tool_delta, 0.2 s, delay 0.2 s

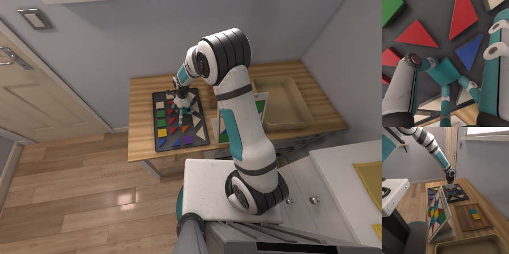R -43 797 528, 0 100 0, 99 0 15, 53, tips 0 -34 147, 109 -35 133, 20 29 146, -20 28 147, -109 -35 133. Base. Camera 818, 0 89 46, 100 0 0

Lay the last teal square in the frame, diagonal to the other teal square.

R500500486500500500485t500503499i502499498m499499499r501498500l498499498
